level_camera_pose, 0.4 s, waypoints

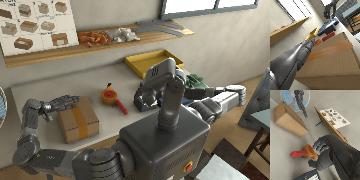R 123 858 1060, -49 81 33, -85 -53 3, 39, tips 15 20 125, 21 74 125, 4 74 125, -12 74 121, -27 76 109. L -286 892 929, 28 91 32, -60 42 -68, 30, tips 56 -104 74, 27 -143 97, 4 -153 102, -17 -142 101, -40 -123 85. Base. Camera 1805, 6 60 80, 99 -10 0
R531715515451581533415447503039t500500500i500500500m500500500r500500500l500500500 L429723482528591532440542432030t500500500i500500500m500500500r500500500l500500500 B500500500

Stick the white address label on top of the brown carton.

R546717512445562556439424523039 Lt499500500i500501501r499497496
